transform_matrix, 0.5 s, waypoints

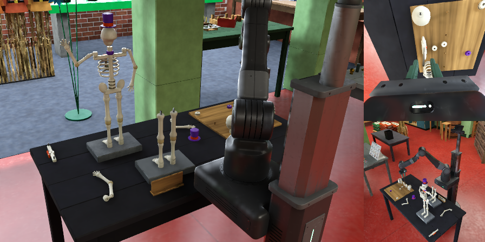R 491 -455 201, -1 1 -100, 100 -2 -1, 31. Base. Camera -631 731 814, 74 -51 -44, -56 -83 3
matrix: 0.023 1.000 -0.005 0.491 1.000 -0.023 0.009 -0.455 0.009 -0.005 -1.000 0.201; gripper: 0.031
base: 0.000 0.000 0.000

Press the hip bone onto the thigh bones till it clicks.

matrix: 0.022 1.000 -0.004 0.490 1.000 -0.022 0.000 -0.454 0.000 -0.004 -1.000 0.175
